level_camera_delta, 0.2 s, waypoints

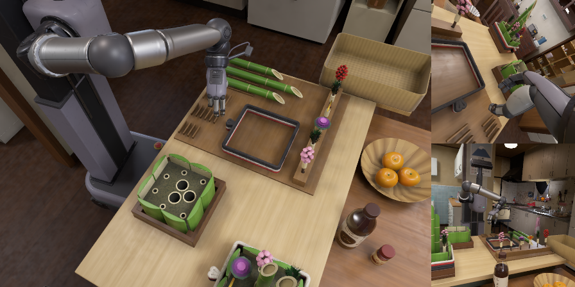R -16 705 603, -1 100 -1, -9 -2 -100, 36, tips 12 15 104, 20 63 105, 5 64 105, -8 34 55. Base. Camera 851, -4 83 56, 100 4 0

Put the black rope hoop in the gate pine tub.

R523528523501526499499t500500500i500500500m500500500r500500500
